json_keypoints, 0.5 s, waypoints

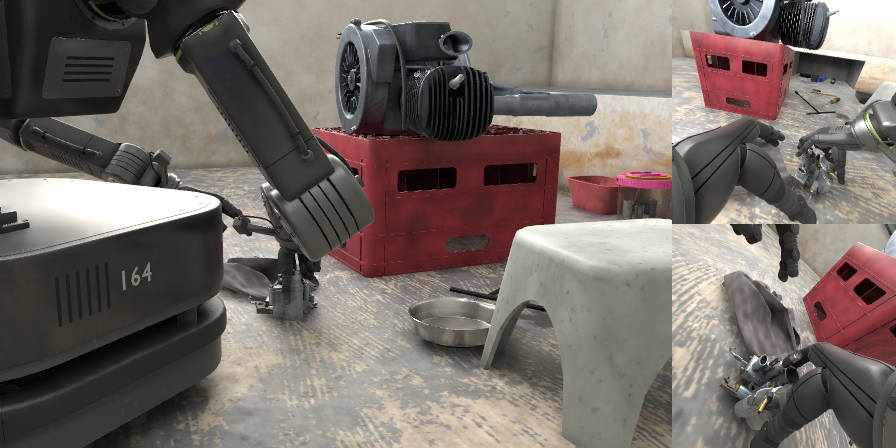R 448 -129 44, 0 0 -100, 93 37 0, 81, tips 13 -13 102, 20 89 104, 5 90 105, -8 34 55, -18 33 50. L 420 -13 136, -13 -73 -67, -98 18 0, 81, tips 13 11 103, 20 -89 104, 5 -90 105, -9 -34 56, -18 -32 50. Camera -521 -758 409, 85 48 -21, 49 -87 0
{"right": {"points": [447.7, -128.2, 163.8, 400.9, -147.1, 43.9, 494.4, -110.1, 43.7], "thumb": [12.9, -13.5, 102.2], "index": [20.0, 89.0, 104.4], "middle": [5.1, 89.6, 105.0], "ring": [-8.0, 33.8, 55.0], "little": [-18.1, 32.8, 50.2]}, "left": {"points": [435.3, 74.9, 215.9, 370.1, -4.1, 135.7, 469.1, -21.8, 135.6], "thumb": [12.7, 10.6, 103.2], "index": [19.8, -89.0, 104.3], "middle": [5.3, -89.5, 105.2], "ring": [-8.5, -34.0, 55.8], "little": [-18.1, -32.3, 50.3]}}

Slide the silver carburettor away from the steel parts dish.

{"right": {"points": [448.3, -128.3, 162.6, 403.2, -146.5, 42.7, 493.3, -110.9, 42.5], "thumb": [12.3, -4.9, 104.9], "index": [20.1, 84.0, 105.4], "middle": [5.1, 83.6, 105.0], "ring": [-8.0, 33.5, 54.4], "little": [-17.7, 32.8, 49.6]}, "left": {"points": [435.4, 74.8, 215.7, 370.1, -4.2, 135.5, 469.2, -21.8, 135.3], "thumb": [12.7, 10.4, 103.3], "ring": [-8.5, -34.2, 55.8], "little": [-17.9, -32.3, 50.3]}}
